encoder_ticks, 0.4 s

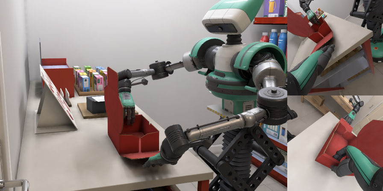R joints 63 50 -64 100 95 -67 -45, 466 -122 934, 1 -4 -100, 8 100 -4, 4, tips 15 35 124, 24 54 124, 6 55 123, -10 42 60, -21 39 56. L joints 61 61 -65 64 117 -83 -97, 477 382 881, -1 -3 -100, 2 100 -3, 29, tips 54 -104 74, 27 -143 97, 4 -153 102, -18 -145 97, -39 -121 88. Torso joints 296. Base. Camera 839 1270 1379, -29 -93 -22, -95 30 1
2767,2621,1315,3181,3124,1280,1531,4,15,35,124,24,54,124,6,55,123,-10,42,60,-21,39,56,2745,2747,1310,2779,3382,1106,946,29,54,-104,74,27,-143,97,4,-153,102,-18,-145,97,-39,-121,88,296,0,0,2048

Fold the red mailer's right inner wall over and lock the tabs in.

2763,2618,1314,3172,3129,1281,1525,0,18,63,112,21,42,119,5,45,118,-10,43,56,-21,40,53,2745,2761,1320,2888,3368,1140,1038,29,55,-104,74,27,-143,97,4,-153,102,-18,-145,98,-40,-122,85,296,0,0,2048
